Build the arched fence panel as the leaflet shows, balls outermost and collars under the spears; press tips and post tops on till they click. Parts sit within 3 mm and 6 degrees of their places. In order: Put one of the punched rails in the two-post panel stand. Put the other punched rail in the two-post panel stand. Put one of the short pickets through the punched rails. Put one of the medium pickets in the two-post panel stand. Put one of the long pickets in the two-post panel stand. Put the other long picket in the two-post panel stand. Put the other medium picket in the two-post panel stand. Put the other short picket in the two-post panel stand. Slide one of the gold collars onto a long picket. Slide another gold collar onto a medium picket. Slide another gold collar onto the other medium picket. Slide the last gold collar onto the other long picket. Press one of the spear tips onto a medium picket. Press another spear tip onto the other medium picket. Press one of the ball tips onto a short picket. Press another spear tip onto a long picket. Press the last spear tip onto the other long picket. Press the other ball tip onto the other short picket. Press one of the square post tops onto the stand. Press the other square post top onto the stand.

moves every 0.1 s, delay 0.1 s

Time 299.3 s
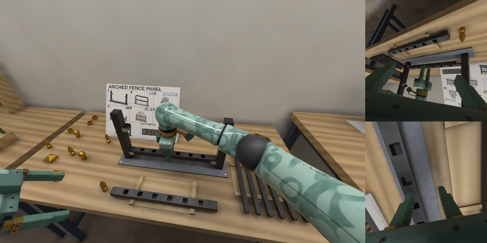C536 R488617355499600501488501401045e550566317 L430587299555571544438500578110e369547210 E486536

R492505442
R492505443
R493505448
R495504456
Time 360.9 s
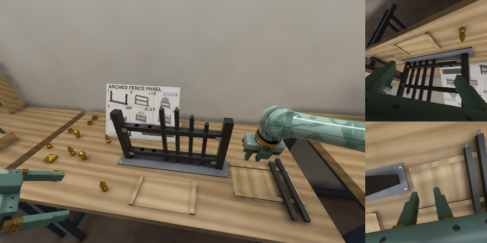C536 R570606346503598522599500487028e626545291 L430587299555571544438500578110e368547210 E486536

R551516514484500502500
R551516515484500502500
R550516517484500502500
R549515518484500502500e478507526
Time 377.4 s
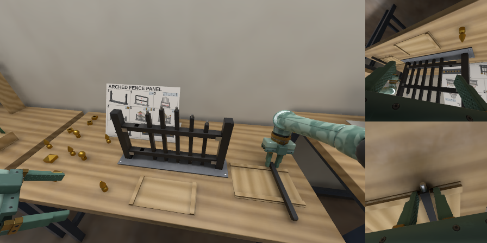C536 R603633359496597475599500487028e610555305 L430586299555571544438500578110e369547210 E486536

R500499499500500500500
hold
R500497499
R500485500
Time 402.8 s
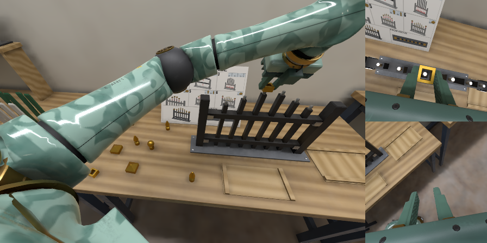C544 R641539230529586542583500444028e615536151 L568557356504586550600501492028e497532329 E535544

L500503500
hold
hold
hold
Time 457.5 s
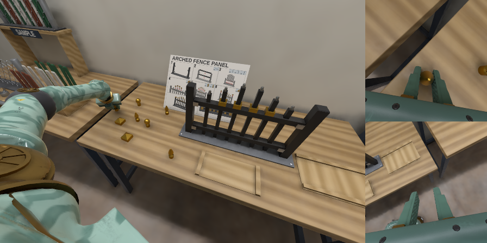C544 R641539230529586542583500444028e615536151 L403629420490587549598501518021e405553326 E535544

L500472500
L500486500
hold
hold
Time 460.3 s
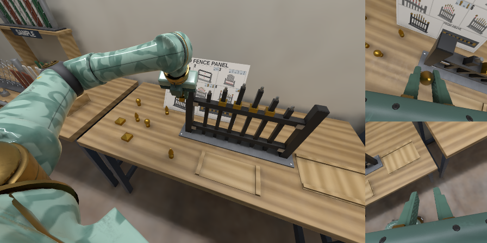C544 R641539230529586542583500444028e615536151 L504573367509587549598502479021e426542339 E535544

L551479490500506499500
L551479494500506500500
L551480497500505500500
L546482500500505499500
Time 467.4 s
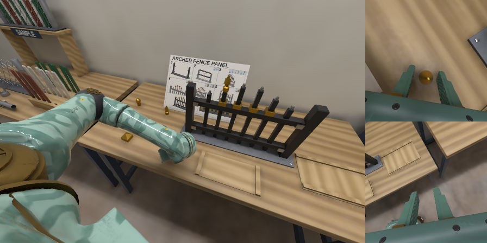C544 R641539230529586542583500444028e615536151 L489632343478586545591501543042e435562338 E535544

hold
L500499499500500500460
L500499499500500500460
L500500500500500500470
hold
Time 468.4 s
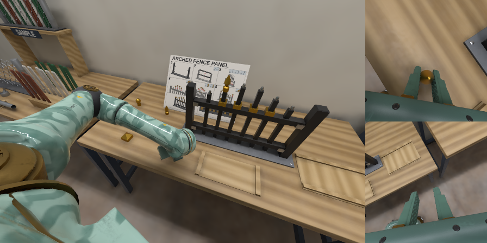C544 R641539230529586542583500444028e615536151 L489626343478587545591501542021e434558339 E535544

L499479500
hold
L500499500
hold
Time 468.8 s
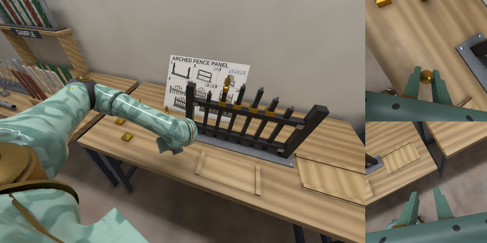C544 R641539230529586542583500444028e615536151 L489617343478587545590501543021e434553340 E535544

L502498500
L513491501500503500500
L526482502500507500500
L537476502500509500500
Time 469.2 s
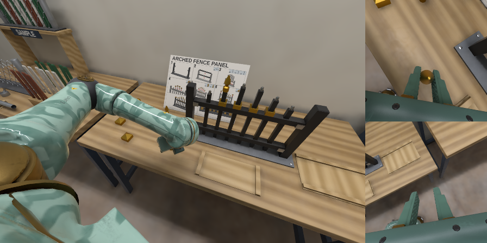C544 R641539230529586542583500444028e616536151 L491616344479587545591501541021e436553340 E535544

L542472502500511500500
L544471503500511500500
L545470503500511499500
L545470502500511499500
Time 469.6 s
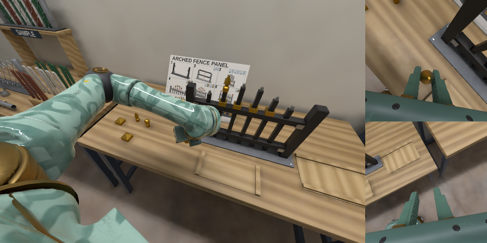C544 R641539230529586542583500444028e615536151 L508605345485587548596502527021e449548343 E535544

L544470502500512499500
L544471502500512500500
L544471503500511500500
L545470503500511499500
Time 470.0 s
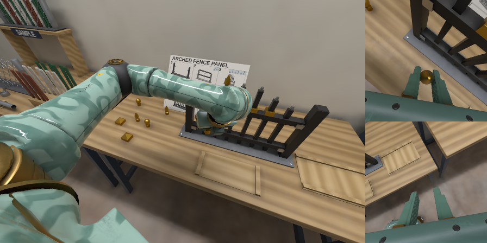C544 R641539230529586542583500444028e615536151 L527593347493587549599502511021e462542343 E535544

L545470502500511499500
L544471502500512499500
L544471503500512499500
L544471503501511499500
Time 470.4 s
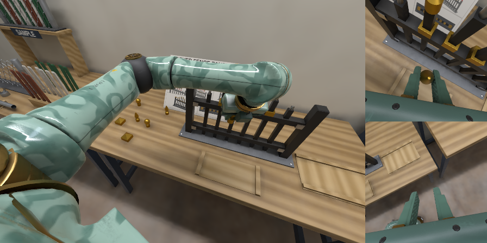C544 R641539230529586542583500444028e615536151 L546581348501587549600502495021e476538340 E535544

L544471502501511499500e533498485
L544470502501512499500
L543471503500511499500
L539474503501510498500
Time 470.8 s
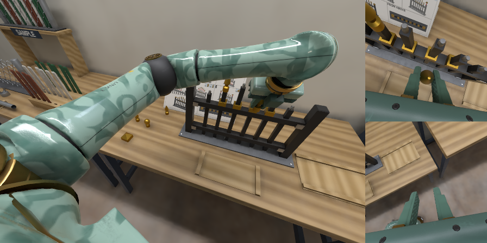C544 R641539230529586542583500444028e615536151 L565568349509587548598502478021e490536334 E535544

L533479502501509498500
L519487501
hold
hold
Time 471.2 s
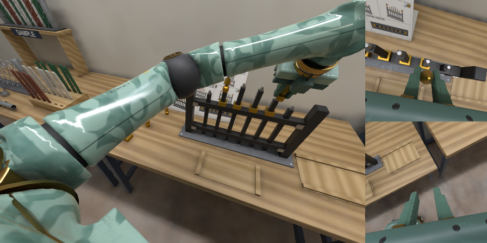C544 R641539230529586542583500444028e615536151 L578560350515587546594501467021e501533326 E535544

L499500501500500500500
hold
hold
L503500509
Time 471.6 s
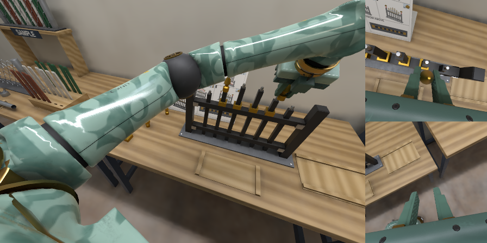C544 R641539230529586542583500444028e615536151 L579560351516587546594501467021e501533326 E535544

L506500518
L506502517
L504502511501500500500
L501503506
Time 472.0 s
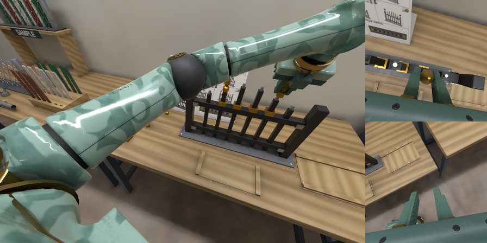C544 R641539230529586542583500444028e615536151 L580560356515587546594501467021e503533324 E535544

L500503502
L500506500
L500507499
L500505499
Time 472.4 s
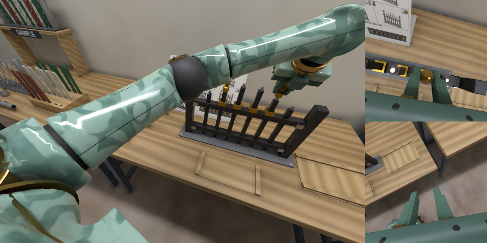C544 R641539230529586542583500444028e615536151 L581562357515587547594502467021e504534324 E535544

hold
hold
L499505500
L499508500
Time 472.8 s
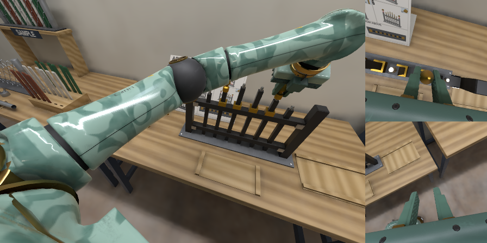C544 R641539230529586542583500444028e615536151 L581563357515587547594501467021e504535324 E535544

L500512500
L500513500
L500513500
L500508501
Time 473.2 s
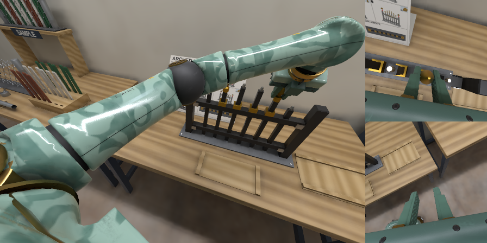C544 R641539231529586542583500444028e616536151 L581566357516586548594501467021e503536325 E535544

L500504501
L500500501
hold
hold
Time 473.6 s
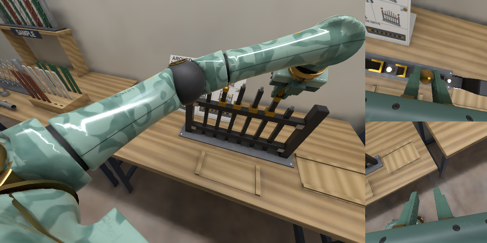C544 R641539230529586542583500444028e615536151 L581565357515587547594502467021e503536325 E535544

hold
L499500500500500500521
hold
L499499500
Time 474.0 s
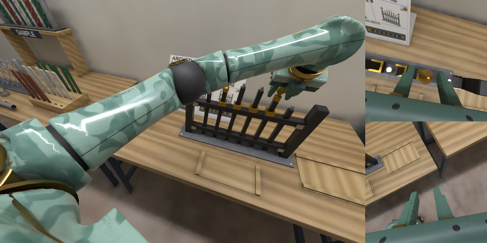C544 R641539230529586542583500444028e615536151 L581566357515587547594501467042e503536325 E535544

hold
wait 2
L494493485500500500505
L487487471
L474488469
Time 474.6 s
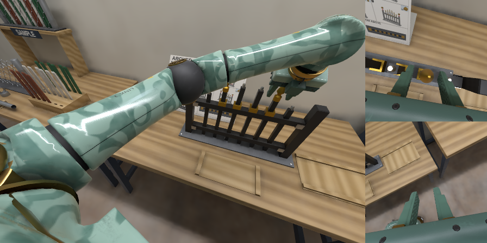C544 R641539230529586542583500444028e615536151 L580565355515587547594501467047e502536325 E535544

L462496476500499500500
L453507492501498500500
L449515506502497500500
L446519512501497501500
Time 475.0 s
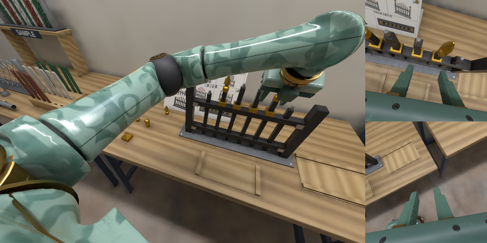C544 R641539230528586542583500444028e615536151 L566563346516586549595501468047e490536334 E535544

L446520513501497501500
L446520513502497501500
L446520513502498500500
L446520513501498500500
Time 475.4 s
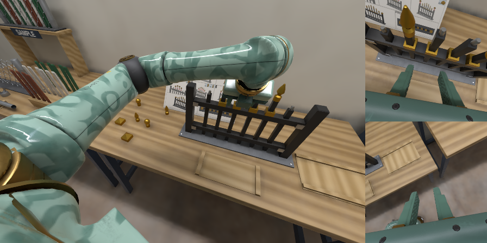C544 R641539230528586542583500444028e615536151 L544571351514584552596501472047e469540342 E535544

L446520513501497500500
L446520514502497501500
L447520516502497500500
L449520520502498500500
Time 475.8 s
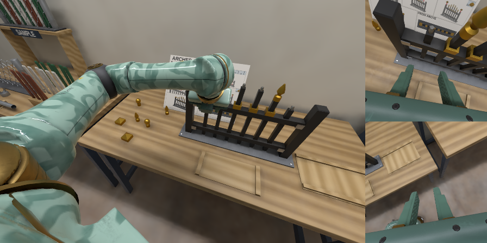C544 R641539230528586542583500444028e615536151 L522579356513583555597501475047e446547343 E535544

L450520523502498500500
L451519525503497500500
L453518528503497500500
L455518531503498500500
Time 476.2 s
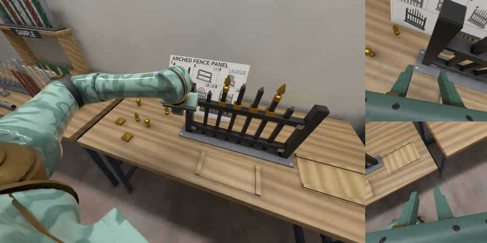C544 R641539230529586542583500444028e615536151 L500588365512581558598502478047e422551336 E535544

L457518534502498500500
L459517537502498499500
L461517539503497499500
L463517541503497499500
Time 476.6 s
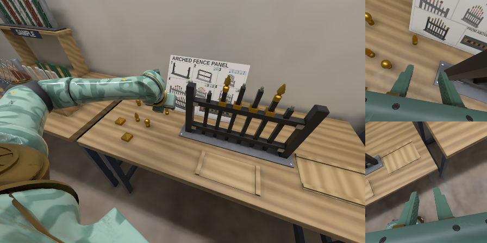C544 R641539230529586542583500444028e615536151 L482595379510579560598502481047e407549328 E535544

L465516542503498499500
L465516543503498499500
L466516543503498500500
L466516543502497500500
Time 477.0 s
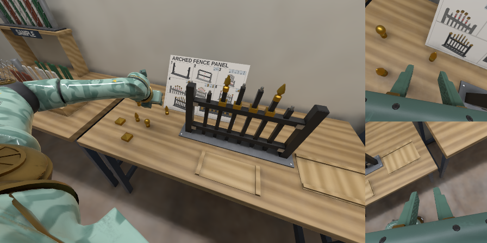C544 R641539230529586542583500444028e615536151 L467603397509576564599502484047e401548324 E535544

L466516542502497499500
L466516543503497499500
L466517543503498499500
L466517543503498499500
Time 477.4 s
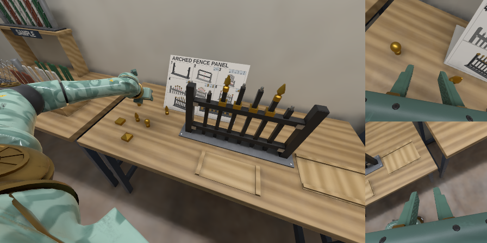C544 R641539230529586542583500444028e615536151 L452610415506574567599502488047e403550325 E535544

L467516542503497499500
L471514538
L476512532502498499500
L486508519
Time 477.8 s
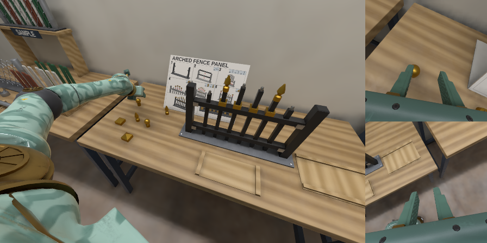C544 R641539230529586542583500444028e615536151 L437616432505572569600502491047e411556329 E535544

L496503507
hold
hold
hold
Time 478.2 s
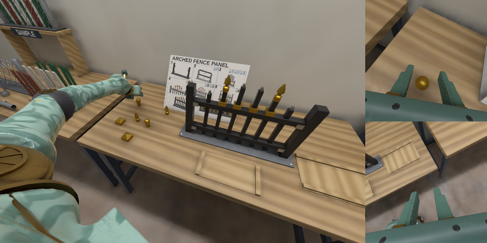C544 R641539230529586542583500444028e615536151 L433618437505571570600501492047e415558331 E535544

hold
hold
L501499499
hold
hold
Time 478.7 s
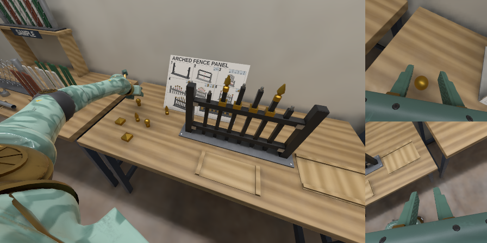C544 R641539230529586542583500444028e615536151 L434618437505571570600501492047e415558331 E535544

L500500500
hold
L499506499
L498518498
L498527498
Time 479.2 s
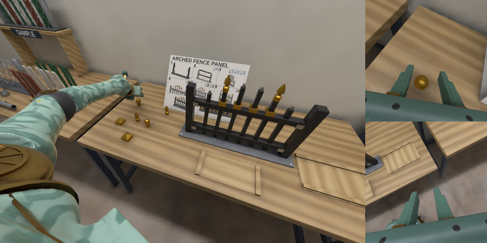C544 R641539230529586542583500444028e615536151 L434620437505571570600501492047e415558331 E535544

L499529499
L499522500
L499510499
hold
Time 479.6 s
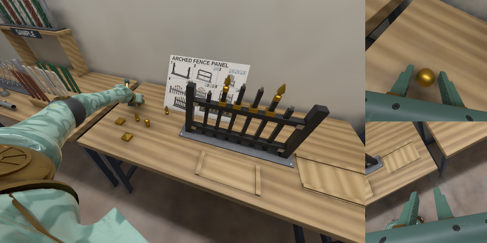C544 R641539230529586542583500444028e615536151 L433631436505571570600501492047e420564332 E535544

L500499500
hold
hold
L500499500500500500460
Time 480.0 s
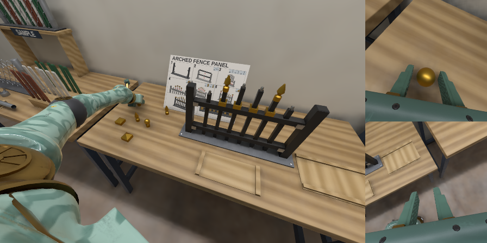C544 R641539230529586542583500444028e615536151 L433631436505571570600501492047e421564332 E535544

L499499499500500500460
L500499499500500500468
hold
L500492500
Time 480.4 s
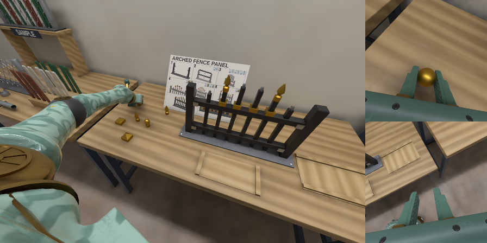C544 R641539230529586542583500444028e615536151 L433631436505571570600501492029e420564332 E535544

L500478500e488485500
L499467500
L499464499
L500471499
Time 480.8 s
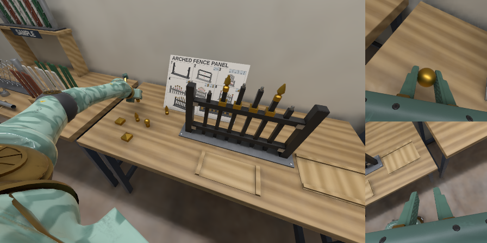C544 R641539230529586542583500444028e615536151 L433621436505571570600501492029e416559331 E535544

L500486500500500500500
hold
L500500500
hold
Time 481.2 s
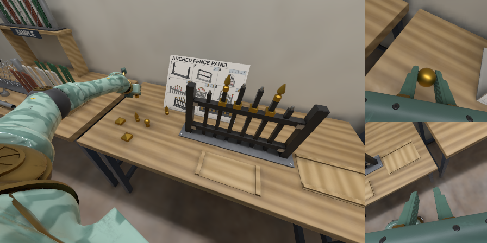C544 R641539230529586542583500444028e615536151 L433616436505571570600501492029e413556331 E535544

hold
hold
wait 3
L509494486500501500500
L519489471500502500500
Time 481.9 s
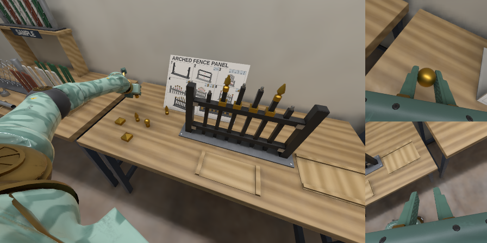C544 R641539230529586542583500444028e615536151 L433616436505571570600501492029e413556331 E535544

L525485461500503500500
L529485456500504500500
L531484455500504500500
L531484455499504499500
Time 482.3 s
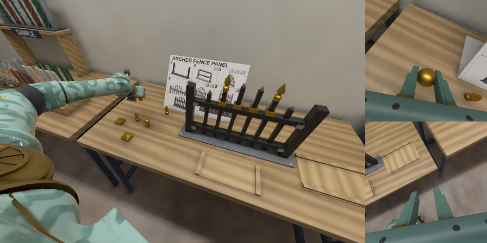C544 R641539230529586542583500444028e615536151 L445610419507571570599502487029e403550325 E535544

L532483455499504499500
L533484456499504500500
L534484457500504500500
L535484457500505500500
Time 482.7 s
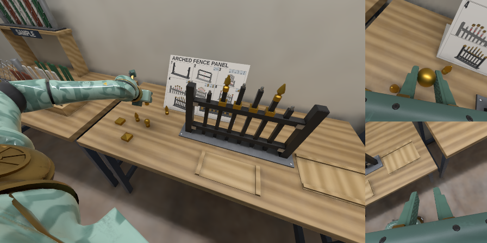C544 R641539230529586542583500444028e615536151 L458603401512571570598502482029e397545320 E535544

L536483457499505500500
L537483458499504500500
L538483460500504500500
L539483461500504500500
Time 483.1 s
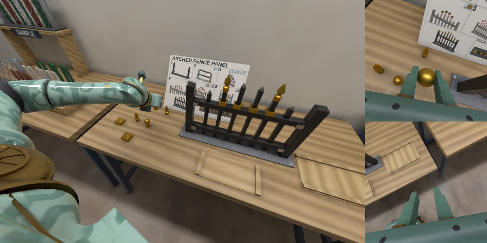C544 R641539230529586542583500444028e615536151 L474596384516571569597501476029e398545321 E535544

L540483463500504500500e521511516
L542483464500505500500e528512519
L544483466500505500500e536513522
L546484468499504500500
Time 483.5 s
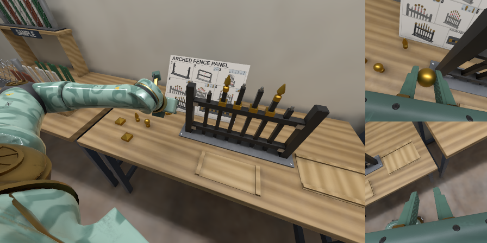C544 R641539230529586542583500444028e615536151 L491589368521571568595501469029e406550327 E535544

L547483470500504500500
L548483472500505500500
L549483475500505500500
L550484478500505500500
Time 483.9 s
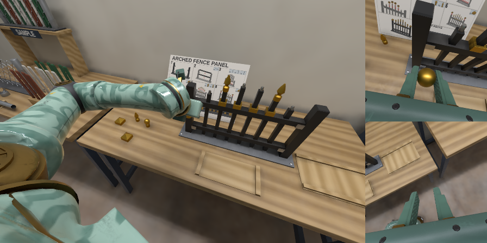C544 R641539230529586542583500444028e615536151 L511582357525571566593501463029e426555337 E535544

L552484481500505500500
L552485483500505500500
L553485485500505499500
L553486487500505499500
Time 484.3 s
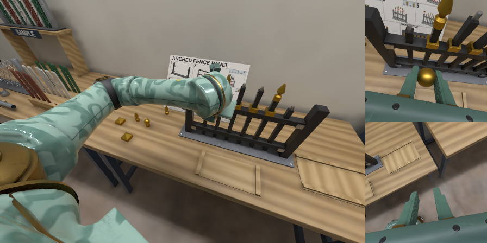C544 R641539230529586542583500444028e615536151 L533576349529571564590502457029e450554342 E535544

L554486489500505499500
L555486490500505499500
L555487492500505499500
L555488494501505499500
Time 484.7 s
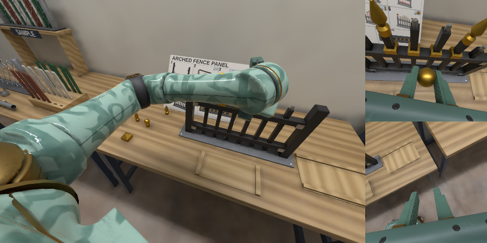C544 R641539230529586542583500444028e615536151 L557571345533571562587502451029e472551340 E535544

L555488495501505499500
L554489496500505499500
L549490497500505499500
L541491499501504498500
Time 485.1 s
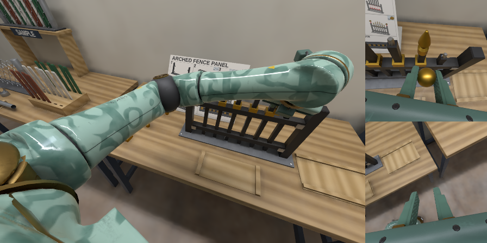C544 R641539230529586542583500444028e615536151 L580566344536572560584502446029e492548332 E535544

L524494500
hold
L500499501500501499500
hold
